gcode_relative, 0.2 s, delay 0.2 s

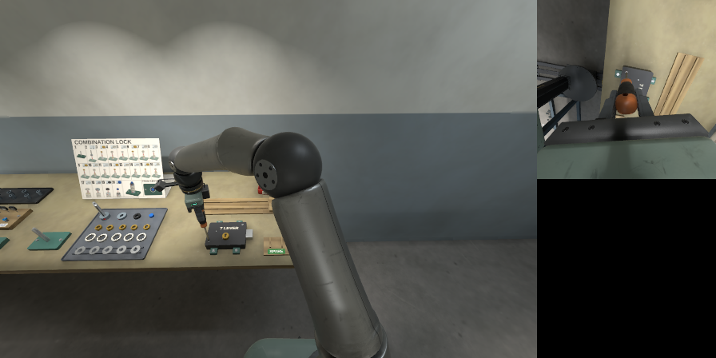R 460 391 208, -1 2 -100, 95 31 0, 31. Camera 16 150 750, 76 1 -65, 1 -100 0

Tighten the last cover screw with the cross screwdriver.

G91 G1 X-1.0 Y0.1 Z-0.1 A0.0 B0.3 C-8.1 S22.4
